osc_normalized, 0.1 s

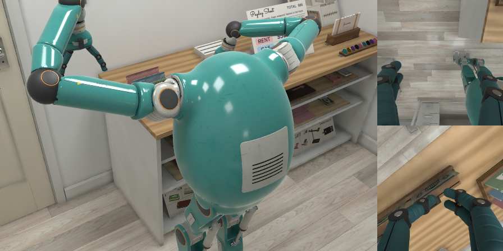R 418 -239 137, 17 20 -96, 47 84 26, 12, tips 0 -15 146, 12 14 146, -12 14 147. L 284 388 393, 0 1 -100, 1 -100 -1, 126, tips 0 75 145, 12 -74 147, -12 -74 147. Base. Camera -891 679 1059, 69 -41 -60, -50 -87 2

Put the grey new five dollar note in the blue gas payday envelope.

[0.001, 0.000, -0.048, 0.000, 0.000, 0.000, 0.81, 0.000, 0.000, 0.000, 0.000, 0.000, 0.000, 0.000, 0.000, 0.000, 0.000, 0.000, 0.000, 0.000, 0.000, 0.000, -1.00, 0.000, 0.000, 0.000, 0.000, 0.000, 0.000, 0.000, 0.000, 0.000, 0.000, 0.000, 0.000]
